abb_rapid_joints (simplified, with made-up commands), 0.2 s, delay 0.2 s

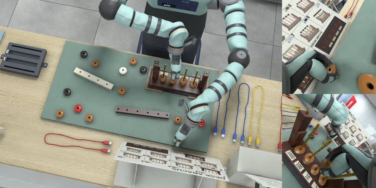R joints 133 40 -90 109 105 -89 121, 497 46 967, 0 0 -100, 99 11 0, 27, tips 13 17 104, 18 56 105, 3 58 105. L joints 101 39 -71 52 97 -65 33, 756 112 876, 0 0 -100, -93 37 0, 26, tips 12 -19 104, 18 -57 105, 3 -58 105. Torso joints 131. Base. Camera 1327 0 2583, -40 -5 -92, -18 98 3
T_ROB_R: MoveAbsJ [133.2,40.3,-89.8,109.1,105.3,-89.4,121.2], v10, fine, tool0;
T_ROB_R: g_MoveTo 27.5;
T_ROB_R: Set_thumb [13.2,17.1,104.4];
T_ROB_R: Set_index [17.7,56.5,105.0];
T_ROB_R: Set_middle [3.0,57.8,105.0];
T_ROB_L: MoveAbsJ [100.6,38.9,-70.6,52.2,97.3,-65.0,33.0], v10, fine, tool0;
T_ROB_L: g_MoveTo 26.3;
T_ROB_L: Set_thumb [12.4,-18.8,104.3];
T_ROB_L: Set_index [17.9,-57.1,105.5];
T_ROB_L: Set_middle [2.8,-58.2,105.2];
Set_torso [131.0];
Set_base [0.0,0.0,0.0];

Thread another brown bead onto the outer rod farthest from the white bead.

T_ROB_R: MoveAbsJ [133.1,40.4,-89.8,109.1,105.2,-89.4,121.1], v10, fine, tool0;
T_ROB_R: g_MoveTo 13.4;
T_ROB_R: Set_thumb [13.7,21.1,103.9];
T_ROB_R: Set_index [17.7,53.5,104.5];
T_ROB_R: Set_middle [3.6,55.8,105.0];
T_ROB_L: MoveAbsJ [100.8,38.9,-70.5,52.1,97.5,-65.3,33.0], v20, fine, tool0;
T_ROB_L: g_MoveTo 11.8;
T_ROB_L: Set_thumb [13.5,-32.3,101.3];
T_ROB_L: Set_index [17.2,-48.5,102.9];
T_ROB_L: Set_middle [3.1,-53.8,104.0];
